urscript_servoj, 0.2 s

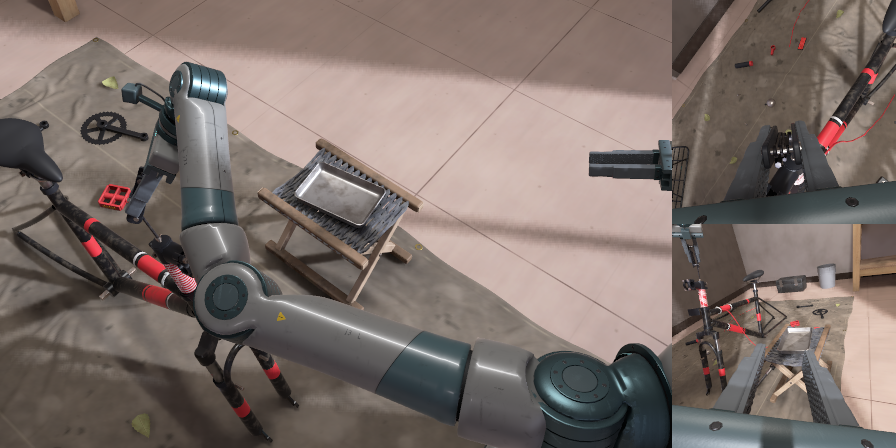R joints 25 23 -13 101 -94 66 -28, 649 -87 586, 33 91 -26, 85 -41 -33, 45. L joints 73 65 -53 67 39 -110 69, 561 799 693, -13 55 -83, 98 -6 -19, 28. Torso joints 342. Camera -166 537 1596, 58 -7 -81, -11 -99 1
servoj([0.4397, 0.4067, -0.2279, 1.7639, -1.6449, 1.1570, -0.4876]) # right
rq_move(166) # right
servoj([1.2685, 1.1305, -0.9204, 1.1702, 0.6740, -1.9198, 1.2122]) # left
rq_move(199) # left
set_torso([0.342])

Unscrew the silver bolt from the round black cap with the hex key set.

servoj([0.4400, 0.4069, -0.2273, 1.7642, -1.6438, 1.1574, -0.4875]) # right
servoj([1.3793, 0.9664, -0.9967, 0.8612, 0.5326, -2.0079, 1.3060]) # left
rq_move(255) # left
